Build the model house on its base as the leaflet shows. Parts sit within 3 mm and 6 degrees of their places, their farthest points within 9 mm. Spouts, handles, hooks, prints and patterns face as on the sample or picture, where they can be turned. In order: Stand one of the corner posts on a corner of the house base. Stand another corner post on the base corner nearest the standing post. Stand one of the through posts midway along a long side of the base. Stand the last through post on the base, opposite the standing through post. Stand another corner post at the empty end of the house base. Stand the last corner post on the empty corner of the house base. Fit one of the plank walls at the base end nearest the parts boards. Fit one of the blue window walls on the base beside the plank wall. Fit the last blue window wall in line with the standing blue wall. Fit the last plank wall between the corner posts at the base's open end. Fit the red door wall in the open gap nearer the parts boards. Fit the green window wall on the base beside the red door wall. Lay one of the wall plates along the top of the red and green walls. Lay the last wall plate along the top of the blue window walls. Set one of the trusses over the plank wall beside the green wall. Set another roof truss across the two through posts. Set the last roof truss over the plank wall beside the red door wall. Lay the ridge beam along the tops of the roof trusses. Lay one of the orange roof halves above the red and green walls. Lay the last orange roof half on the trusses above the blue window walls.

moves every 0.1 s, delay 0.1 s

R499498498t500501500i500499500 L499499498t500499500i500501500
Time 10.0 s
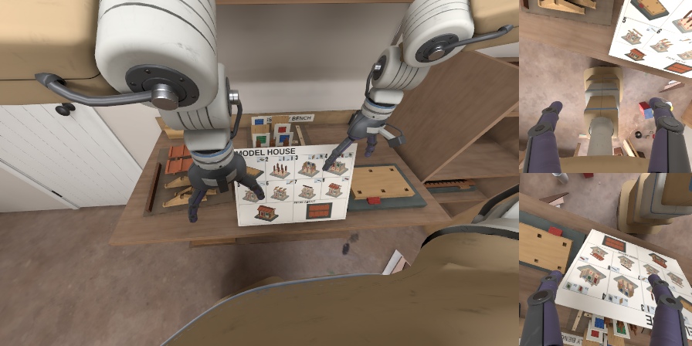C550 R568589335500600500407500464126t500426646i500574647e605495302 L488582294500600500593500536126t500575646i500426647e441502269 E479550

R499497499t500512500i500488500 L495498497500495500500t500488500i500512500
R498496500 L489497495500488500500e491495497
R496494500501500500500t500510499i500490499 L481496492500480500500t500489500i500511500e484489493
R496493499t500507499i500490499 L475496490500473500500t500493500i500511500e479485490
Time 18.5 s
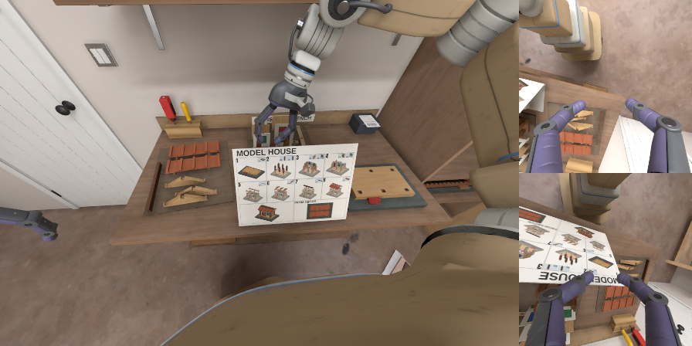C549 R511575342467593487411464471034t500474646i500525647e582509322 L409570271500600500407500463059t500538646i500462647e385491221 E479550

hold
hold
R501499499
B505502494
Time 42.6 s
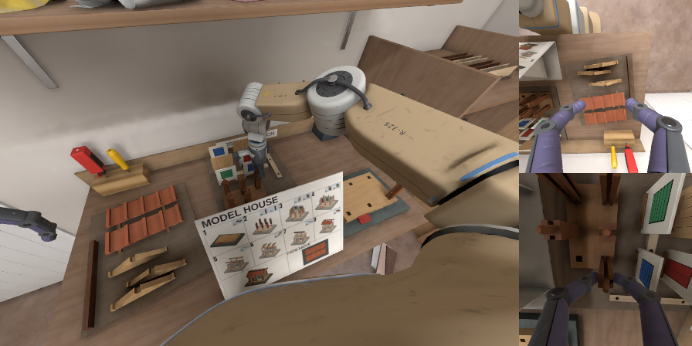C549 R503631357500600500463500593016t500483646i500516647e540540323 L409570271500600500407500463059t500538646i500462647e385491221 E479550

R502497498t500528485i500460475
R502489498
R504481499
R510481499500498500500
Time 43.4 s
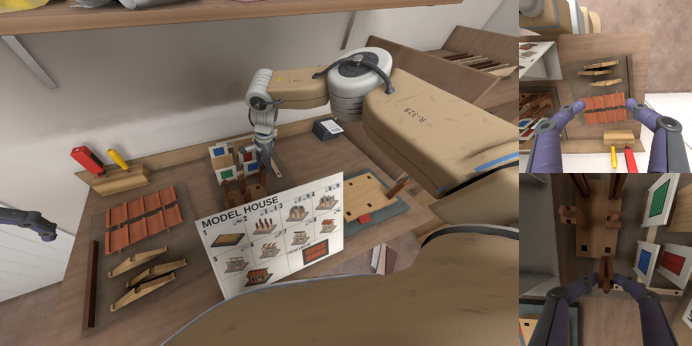C549 R510623358500600501457499590015t500485645i500516646e551533326 L409570271500600500407501463059t500538646i500462647e386491221 E479550

R551491501499481500500
R552491501500481500500
R550491501500482500500
R549491502500482500500
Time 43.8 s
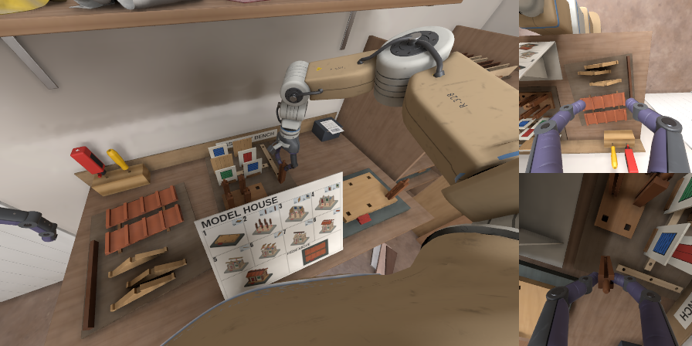C549 R530620359499600500435499576015t500485645i500516646e570527328 L409570271500600500407500463059t500538646i500462647e385491221 E479550

R549491501499481499500e533488493
R548490501499481499500e531492492
R549489501500481499500e535497490
R550488500500482500500e533497489
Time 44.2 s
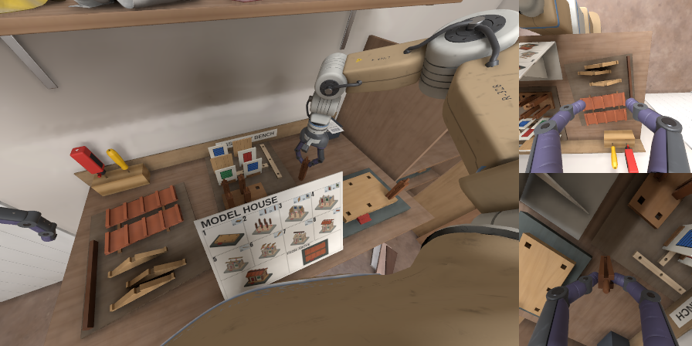C549 R550616360499600500417499555015t500485645i500516646e587523325 L409569271500600500407500463059t500538646i500462647e385491221 E479550

R549488500500482500500
R548490501500482499500
R549492502500481499500
R549494503500481499500
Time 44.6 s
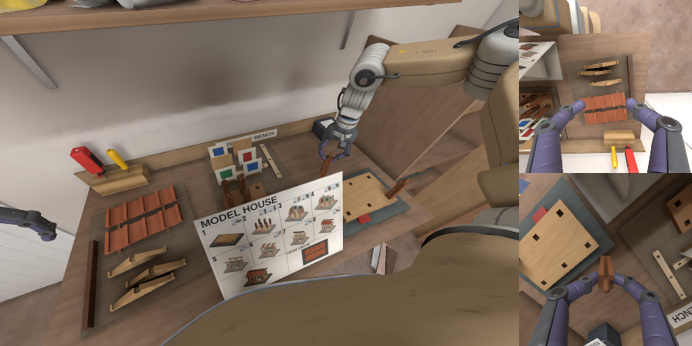C549 R571612361499600500405499531015t500485645i500516646e601521320 L409569271500600500407500463059t500538646i500462647e385491221 E479550

R550495503500481499500
R549497504500481499500e513505493
R549499505500480499500e511510495
R549501506500481499500
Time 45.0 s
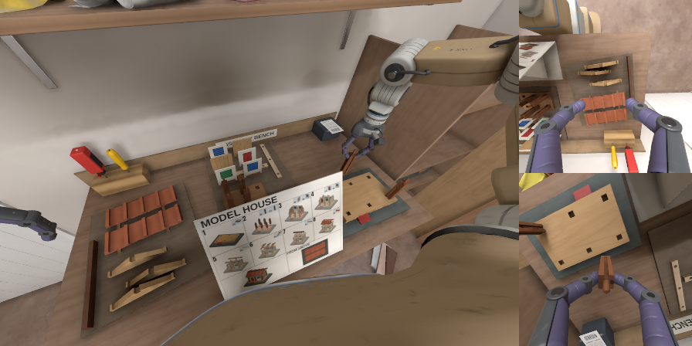C549 R592611363499600499400499505015t500485645i500516646e609522315 L409569271500600500407500463059t500538646i500462647e385491221 E479550

R548502506500481499500
R547503506501481499500
R545505505501482499500e492516508
R537508504501487499500e488521510
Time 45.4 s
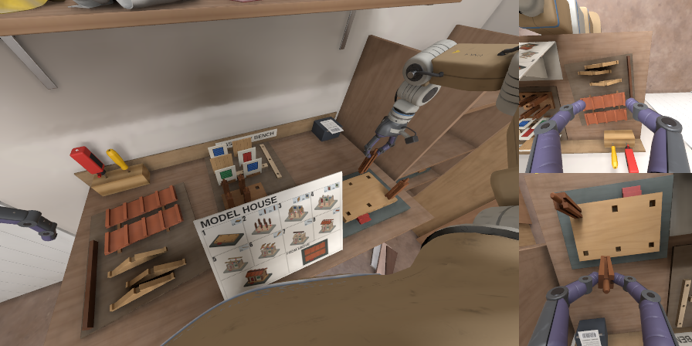C549 R613612366499600499403499477015t500485645i500516646e611525314 L409569271500600500407500463059t500538646i500462647e385491221 E479550

R527510503500492499500
R514513502
R504514500
R500508498
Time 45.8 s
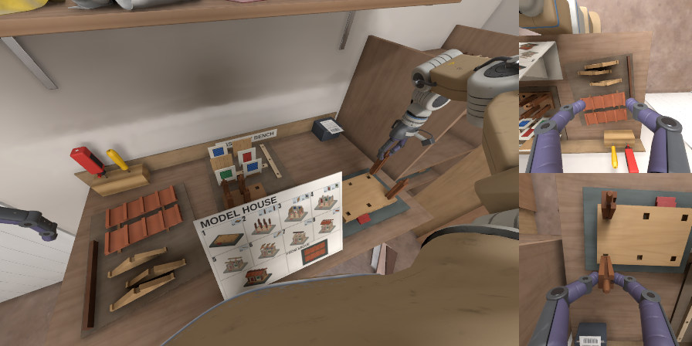C549 R625618368500600499407499464015t500485645i500516646e606533318 L409570271500600500407500463059t500538646i500462647e384491221 E479550

R499502497501500500500
hold
hold
hold
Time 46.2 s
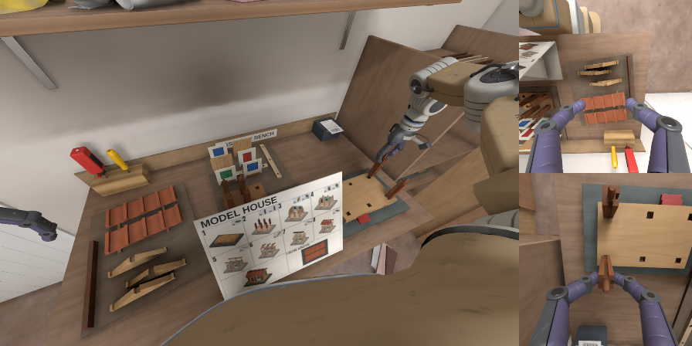C549 R625621368500600499407500464015t500485645i500516646e607535318 L409570271500600500407500463059t500538646i500462647e384491221 E479550

hold
R498497498
R496497498
hold
hold
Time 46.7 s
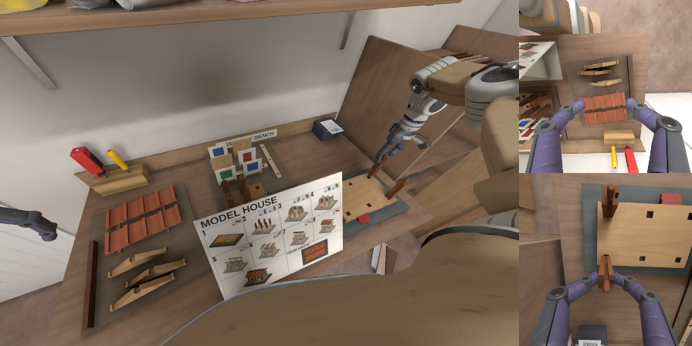C549 R625620368500600499407500464015t500485645i500516646e607534318 L409570271500600500407500463059t500538646i500462647e384491221 E479550

hold
R500501497500499501500
R500505497
R500507497
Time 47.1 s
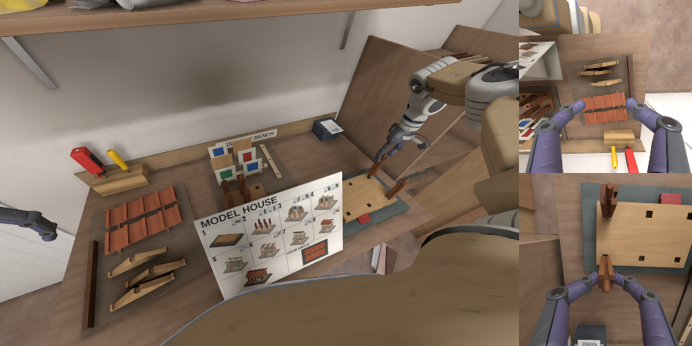C549 R625621368499600499407499464015t500485645i500516646e607535318 L409570271500600500407500463059t500538646i500462647e384491221 E479550

R500507497
R499507497
R499507498e493512503
R500508498e493512504
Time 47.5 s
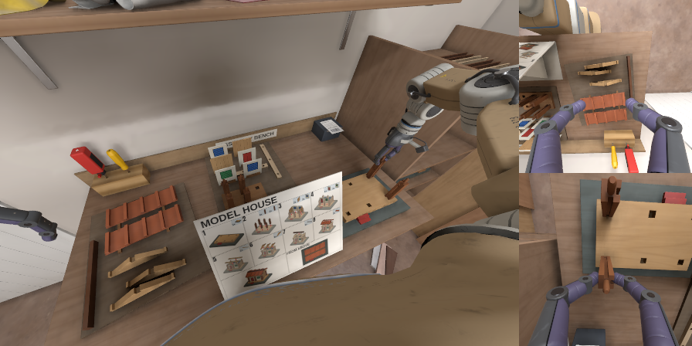C549 R625624368499600499407499463014t500485645i500516646e607537318 L409570271500600500407500463059t500538646i500462647e385491222 E479550

R500509498e495509503
Re497506503
R500504497
R500503497
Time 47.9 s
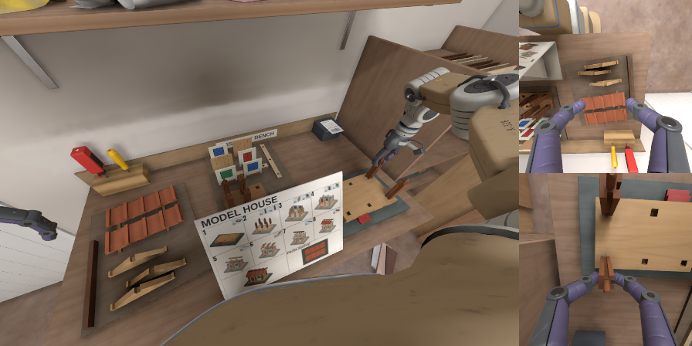C549 R625626368499600499407499463014t500485645i500516646e606540319 L409570271500600500407500463059t500538646i500462647e385491222 E479550

hold
Rt500521490i500468483
R500501498t500507497i500488496
R500499498t500499500i500501500
R500498498t500497500i500503500
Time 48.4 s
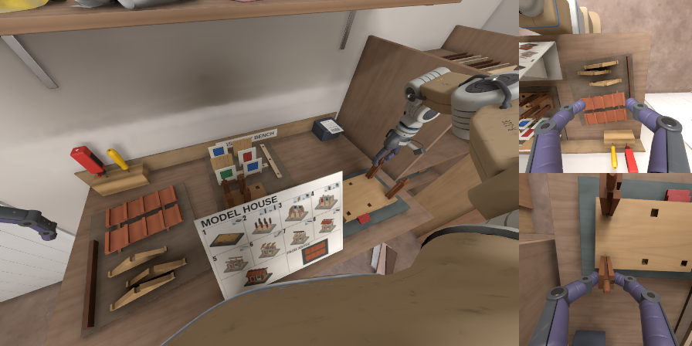C549 R625626368499600500407499463015t500484645i500516646e606540319 L409569271500600500407500463059t500538646i500462647e385491222 E479550

R500497497t500496500i500504500
R499489497t500491500i500508500
R499479497t500493501i500508500
R499473498i500504500
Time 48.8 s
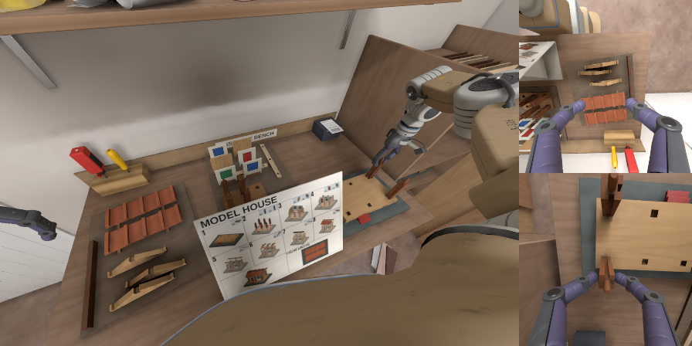C550 R625625367499600499407499463026t500479645i500521647e607538318 L409569271500600500407500463059t500538646i500462647e385491221 E479550

R497473497
R491474498
R482476499
R467485500
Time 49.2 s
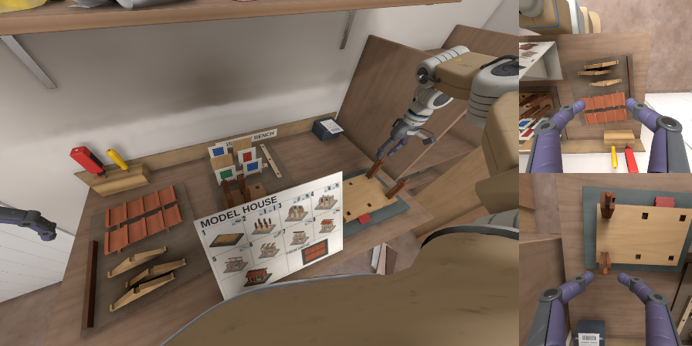C549 R624614368499600500407499463035t500474646i500526647e608532318 L409569271500600500407500463059t500538646i500462647e385491221 E479550

R454494501
R448502501
R445507501e489501507
R444507498e486498508
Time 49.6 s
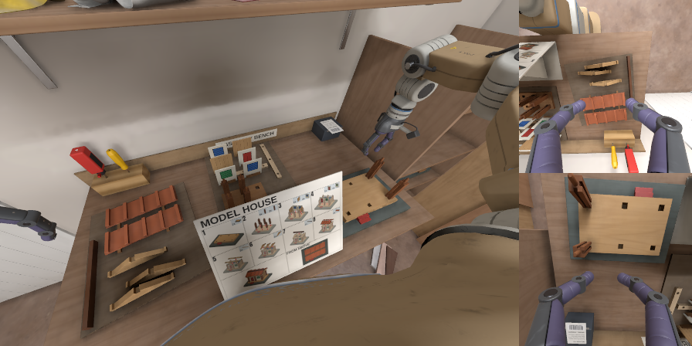C549 R607611369500600499407500463035t500474646i500526647e608529317 L409569271500600500407500463059t500538646i500462647e385491222 E479550

R446504493e486494507
R446500489
R447497486
R448494483e483492507
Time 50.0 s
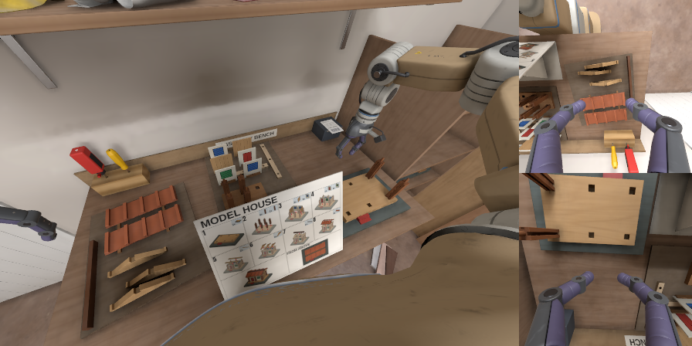C549 R584614367500600500407500463035t500474646i500526647e603528320 L409569271500600500407500463059t500538646i500462647e385491221 E479550

R447493480e481489507
R448491478e478487507
R450491478e476490507
R450492478500500500500e472493508
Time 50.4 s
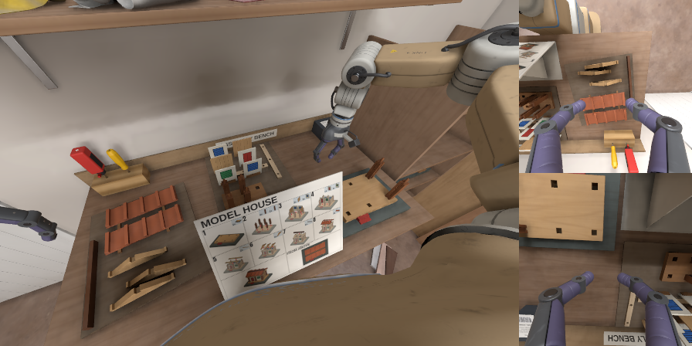C549 R562612360500600500407500463035t500474646i500526647e596524323 L409570271500600500407500463059t500538646i500462647e385491221 E479550

R449494478e467493508
R449496479e463491507
R449497480e460494506
R449499480e459500505
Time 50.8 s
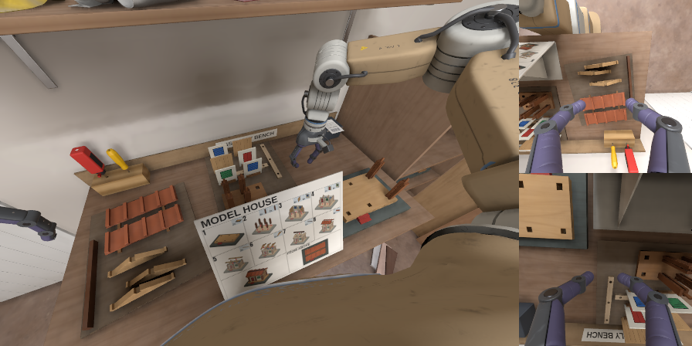C549 R540609351500600500407500463035t500474646i500526647e583520325 L409569271500600500407500463059t500538646i500462647e385491221 E479550

R448501480e455502503
R448502482
R448504482
R449506482
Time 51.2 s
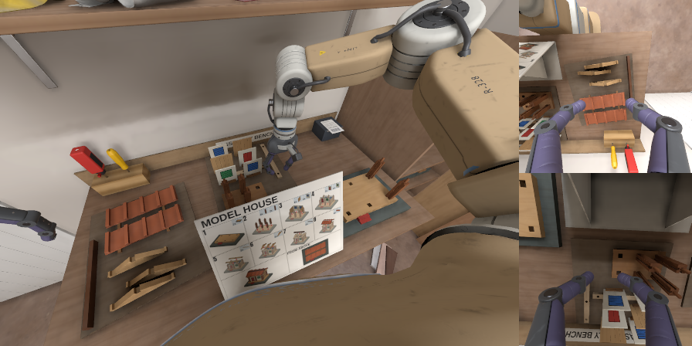C549 R518610344500600500407500463035t500474646i500526647e565520327 L409569271500600500407500463059t500538646i500462647e385491221 E479550

R452507483
R459509485
R470511488
R484513493501500500500
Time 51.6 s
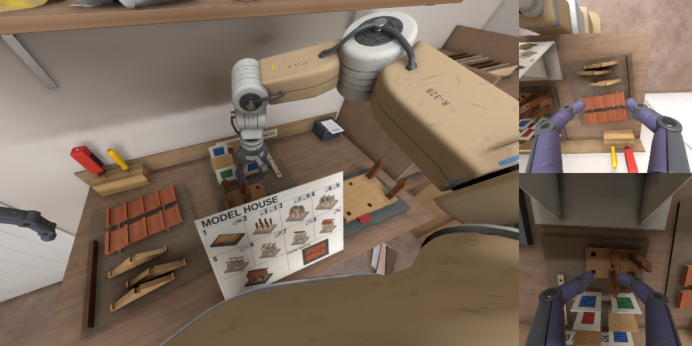C549 R498614337501600499407500463035t500474646i500526647e546524324 L409569271500600500407500463059t500538646i500462647e386491221 E479550

R496514498
R501509500
hold
hold
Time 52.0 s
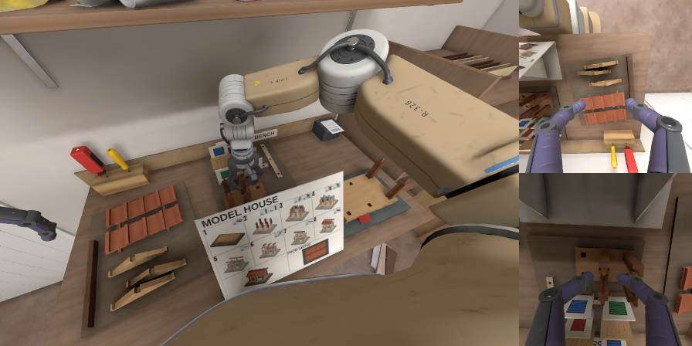C549 R493619335501600500407501463035t500474646i500526647e541528322 L410569271500600500407500463059t500538646i500462647e386491221 E479550

hold
hold
hold
R503499499
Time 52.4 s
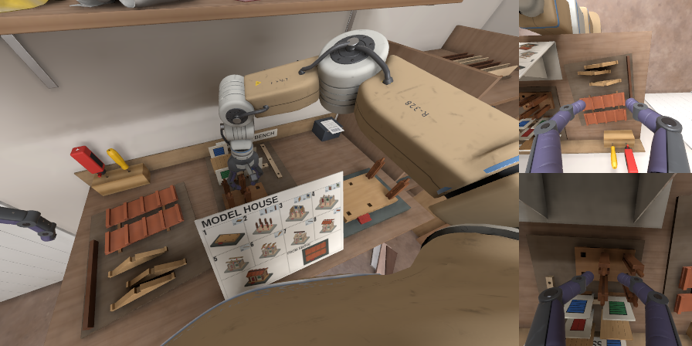C549 R493619336501600500407501463035t500474646i500526647e541528323 L409569271500600500407500463059t500538646i500462647e385491221 E479550

R504499500
R504499500
hold
hold
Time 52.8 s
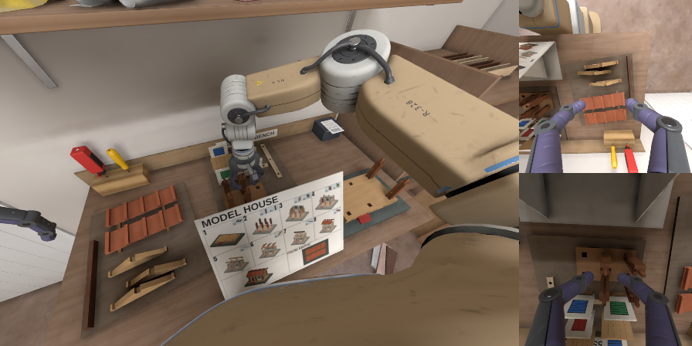C549 R494619336501600500407501463035t500474646i500526647e542528323 L409569271500600500407500463059t500538646i500462647e385491221 E479550

R501511500500500501500
R500523500
R500527500
R501522500
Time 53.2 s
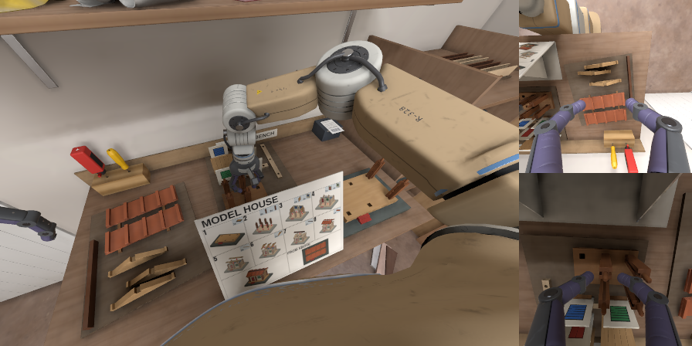C549 R493626336500600500407500463035t500474646i500526647e541531323 L409569271500600500407500463059t500538646i500462647e385491221 E479550

R502512499
hold
hold
R502499499
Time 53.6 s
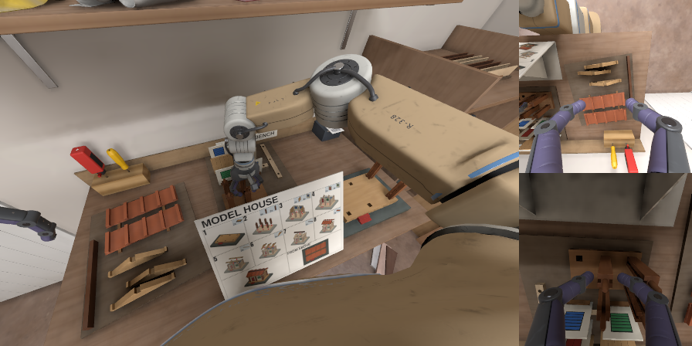C549 R493630336500600500407500463035t500474646i500526647e540536323 L409569271500600500407500463059t500538646i500462647e385491221 E479550

Rt500506500i500495500
hold
Rt500506500i500495500
Rt500506500i500495500
Rt500506500i500495500
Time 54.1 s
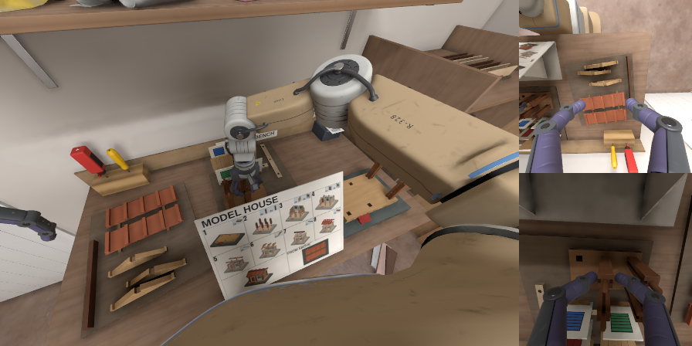C549 R493631336500600500407500463024t500480646i500521647e540536323 L409569271500600500407500463059t500538646i500462647e385491221 E479550

Rt500506500i500495500
Rt500505498i500492497
R501499499t500515492i500476489
Rt500525486i500463479
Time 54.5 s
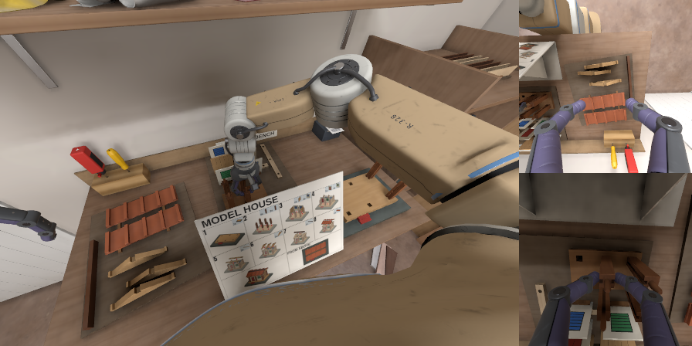C549 R493631336500600500407500463017t500485647i500518647e540536323 L409569271500600500407500463059t500538646i500462647e385491221 E479550

Rt500527484i500460476
R502497499t500526485
R502489499t500526486
R503479500i500461477
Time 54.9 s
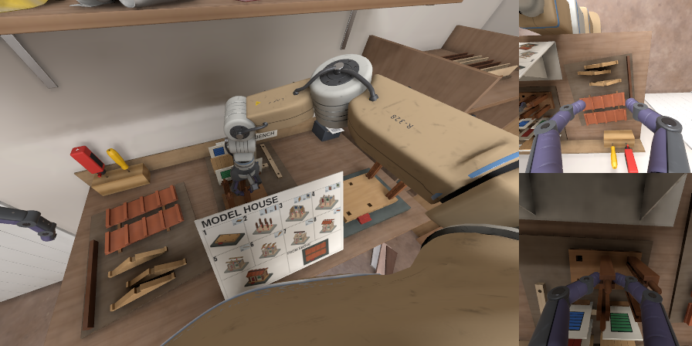C549 R493630336500600500407500463014t500487645i500517646e540536323 L409569271500600500407500463059t500538646i500462647e385491221 E479550

R507471501e507478501
R513467502
R528467505
R541471509499501500500
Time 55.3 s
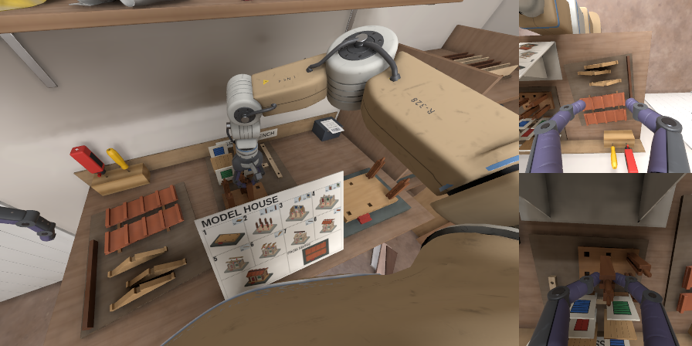C549 R497618337500600501407500463014t500487645i500517646e544527324 L409569271500600500407500463059t500538646i500462647e386491221 E479550

R550477512
R554483512
R555488512
R554492512e543493499
